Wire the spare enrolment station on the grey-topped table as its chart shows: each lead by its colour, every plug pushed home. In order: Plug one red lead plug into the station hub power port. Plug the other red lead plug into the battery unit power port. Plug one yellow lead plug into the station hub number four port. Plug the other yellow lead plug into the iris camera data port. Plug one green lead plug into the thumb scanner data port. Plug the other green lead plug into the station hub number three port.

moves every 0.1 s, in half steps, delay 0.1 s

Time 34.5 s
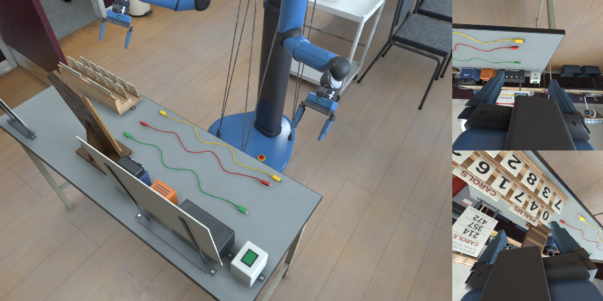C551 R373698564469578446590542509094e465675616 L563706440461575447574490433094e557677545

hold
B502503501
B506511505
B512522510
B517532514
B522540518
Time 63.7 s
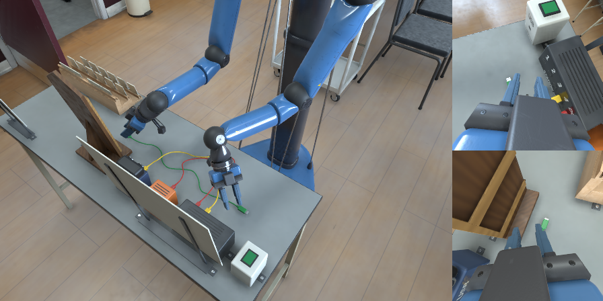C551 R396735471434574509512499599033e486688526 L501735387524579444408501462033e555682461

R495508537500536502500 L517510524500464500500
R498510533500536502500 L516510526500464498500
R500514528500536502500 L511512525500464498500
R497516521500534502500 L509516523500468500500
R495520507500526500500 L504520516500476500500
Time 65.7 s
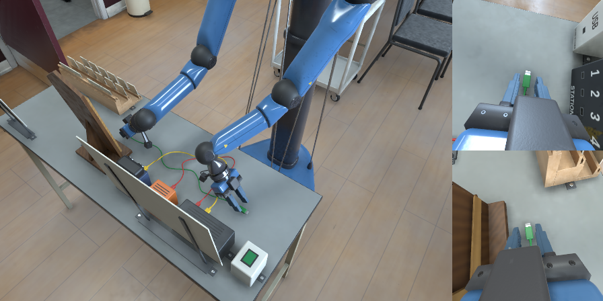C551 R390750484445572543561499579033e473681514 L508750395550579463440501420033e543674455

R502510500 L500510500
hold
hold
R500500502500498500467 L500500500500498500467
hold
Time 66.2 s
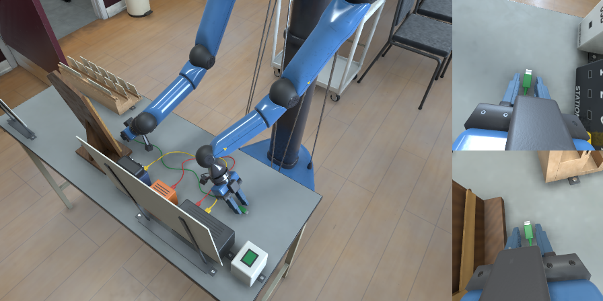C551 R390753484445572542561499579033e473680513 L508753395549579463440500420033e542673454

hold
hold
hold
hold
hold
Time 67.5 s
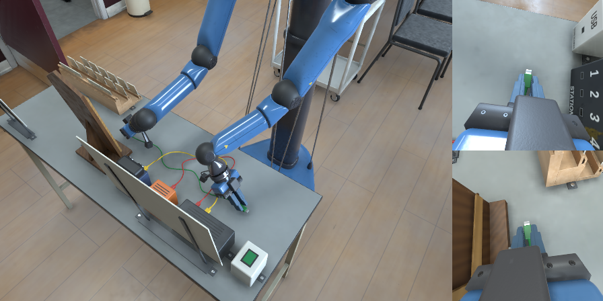C551 R391747482444572541558500581016e475682516 L509748394548579462438501422016e545676455

R544450438500470500500 L521476457498530500500
R549462429500466500500 L521482457500532498500
R553472427500464500500 L517484459500530500500
R557478424500464500500 L515488462498530500500
R559482424500466500500 L513490464498532500500
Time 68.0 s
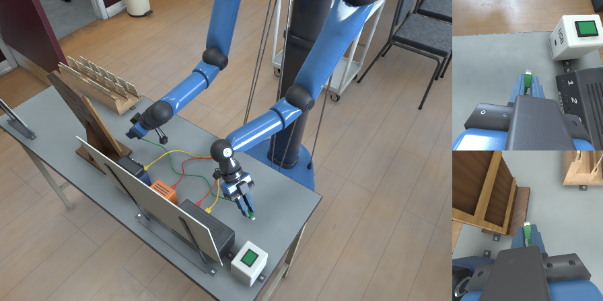C551 R403734465434572522532500595016e485686519 L514741383536579450419500442016e557682458

R563486425500466500500 L514490466500532500500
R565488425500464500500 L512492468500532500500
R569492423500464500500 L510494470498532500500
R571494424500466500500 L511496472498530500500
R573494426498466500500 L509496475500530500500
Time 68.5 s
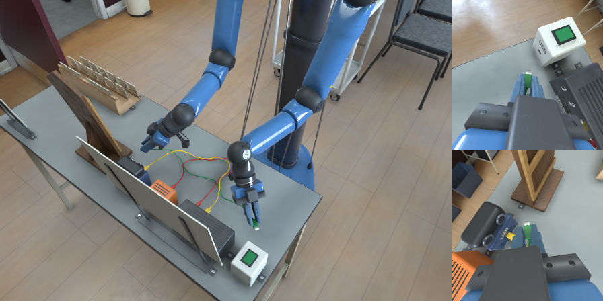C551 R421730443430572500499499600016e491686518 L517738373519579441405500470016e566686461

R575496428498468498500 L509496475500532500500
R576500430500468498500 L509498479500532500500
R578502429500468500500 L508498483500530500500
R580504431500468500500 L508498485500530500500
R580504433500468500500 L508500485498532500500
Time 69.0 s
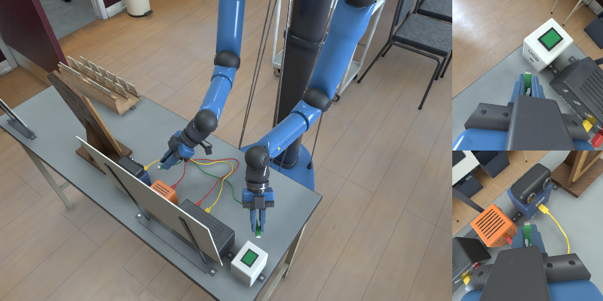C551 R442729423434572478468500595016e496686514 L520738367501579438400500499016e572688463

R582506435500468498500 L508502487498532500500
R585510439500468498500 L509502491500530500500
R585510439498470500500 L507502493500530502500
R585514441498470500500 L507504495500532500500
R587518442500470498500 L510508497500532500500
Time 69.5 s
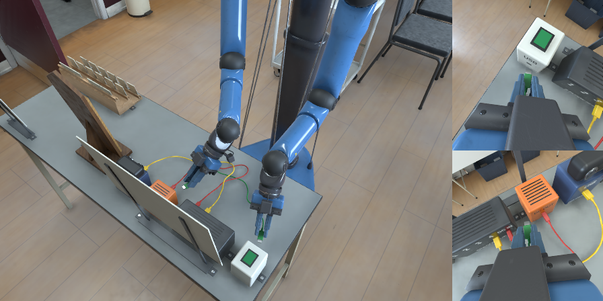C551 R465732405443572460442500581016e501683508 L522738363482578441404500529016e577689465

R586524446500470498500 L510510499500530500500
R578530451500472500500 L510512501500528500500
R569538459500476500500 L510516501500526500500
R548540469500484498500 L506522499500520500500
R526536483500492498500 L504522498500514500500
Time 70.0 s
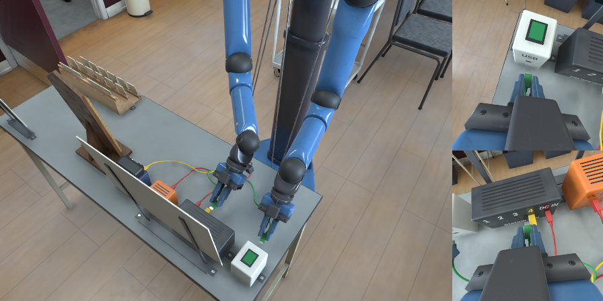C551 R487740390456572446422499563016e507678499 L525742363466578448416500554016e580690465

R509522493500496498500 L502512500
L500504502
hold
hold
hold
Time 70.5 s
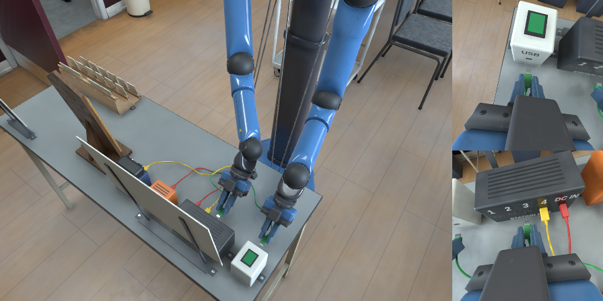C551 R491745388459572444420500560016e507676496 L525745363463578450420500559016e581689464

hold
hold
hold
R492496497 L496496488498502500500
R487496494498500502500 L491494479
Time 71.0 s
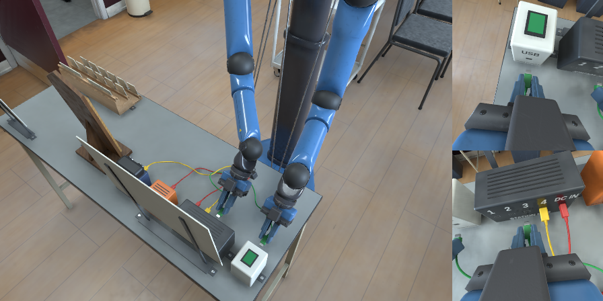C551 R491745388459572444420500560016e507676496 L525745363463578450420500559016e581689464

R487498492 L489496479498500502500
R489500491 L490500483
R493498491 L493500489
R494498489 L495498491
R493498489 L495498491
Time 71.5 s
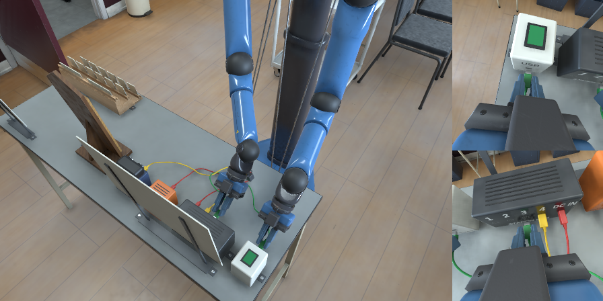C551 R487744386458571444420500560016e506675493 L522745358462577449420500560016e579688460

R493500493 L493500489
R493500491 L486500484
R490500487 L481500476
R485500480 L483500476
R483500474
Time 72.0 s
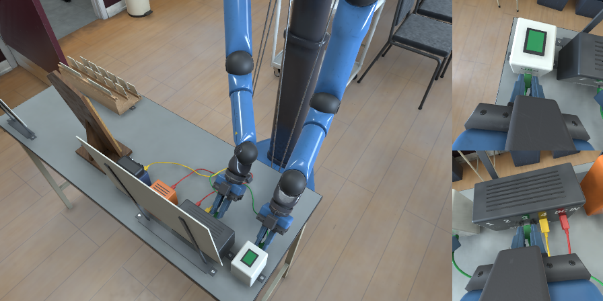C551 R486744384458571444420500560016e506671489 L521744356462578450420500560016e577687456

R483500476
hold
hold
R495500493 L495500495
R502500500 L500500502
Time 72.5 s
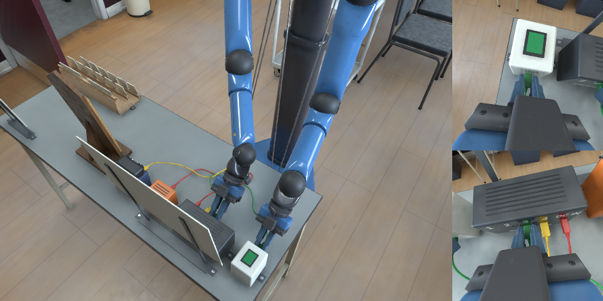C551 R485744382459573445420499560016e505668486 L521744355463578450420500560016e576686455

R502500502 L500500502
R500500502 L500500502
hold
hold
hold
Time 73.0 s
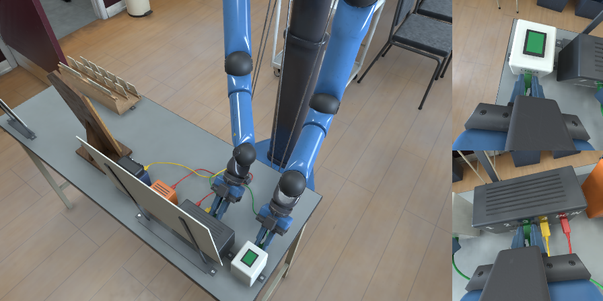C551 R485744382458571444420500560016e505671488 L521744355462577449420500560016e577687457

hold
R502498502
L502500502
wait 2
R500498502 L500500502
R500498500500500500513 L500500500500500498513
R500498498 L500500498
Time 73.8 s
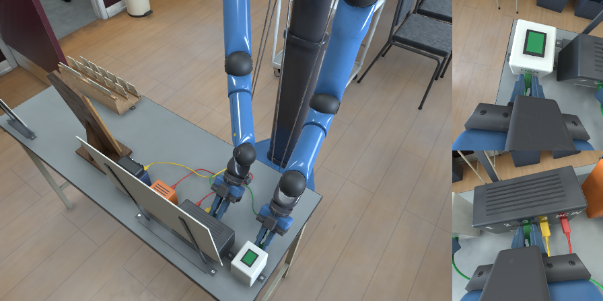C551 R485744382458571444420500560016e506671489 L521744355462577449420500560016e577687457

L500500498502500500500
hold
hold
hold
R500500502
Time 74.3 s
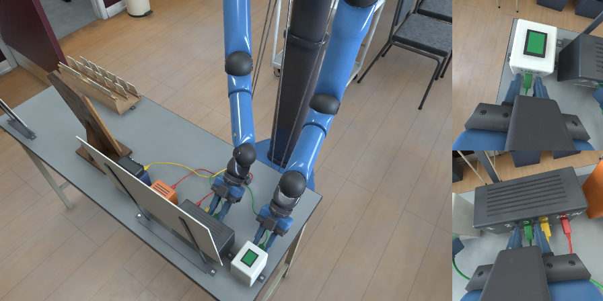C551 R485744382458571444420500560029e506670488 L521745355462578450420500560029e577687456

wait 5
R498500500 L498498500
hold
hold
hold
R502484500 L500484500
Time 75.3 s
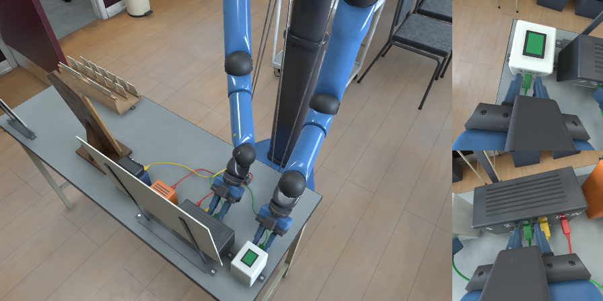C551 R485744382458571444420500560029e505670488 L520744355462578450420500560029e577687456

R500466502 L500466502
R490452517 L501454510
R480442535500500500540 L501446520500500500540
R473442554500500500540 L498442533500500500540
R466448567500502500540 L500446544500500500540
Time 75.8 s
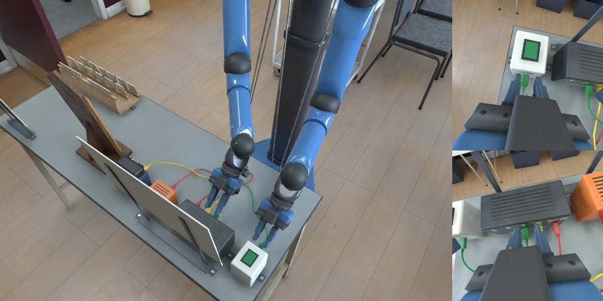C551 R483734385458572444420500560029e504677497 L521735357462578450420500560029e578688459

R465456569500502500540 L500452544498500500540
R466462563500500502540 L499460540500500500540
R474468546500500502538 L500468528500500500540
R484474530 L500474516500500500533
R490484515 L499486508
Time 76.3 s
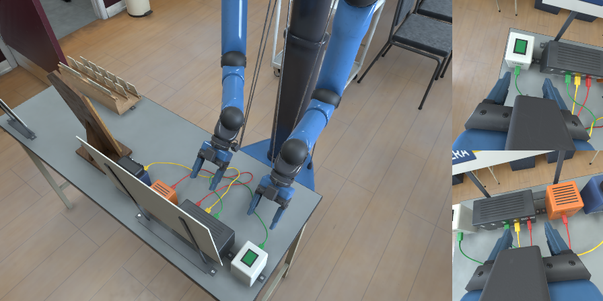C551 R475722402458571444420500559074e502686515 L521722368462577449420500560076e581690467

hold
hold
hold
hold
hold
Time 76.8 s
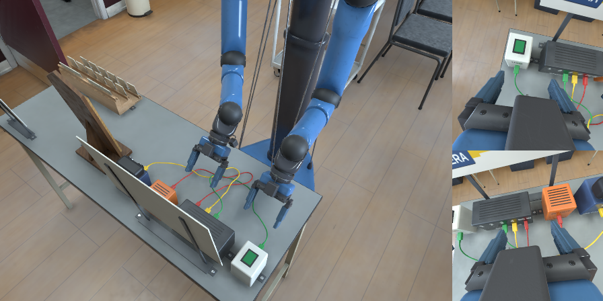C551 R473720404458571444420500560094e501687516 L521721369462577449420500560094e581690468

hold
hold
hold
hold
hold
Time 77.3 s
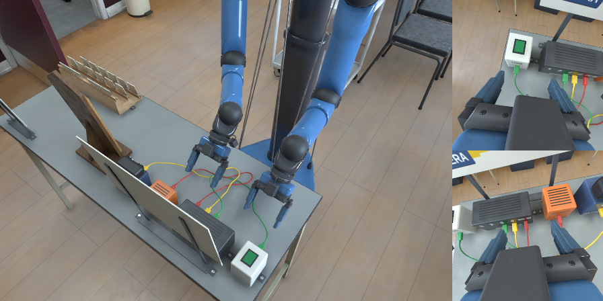C551 R473720404458571444420500560094e501687516 L520721369462577449420500560094e581690467

done
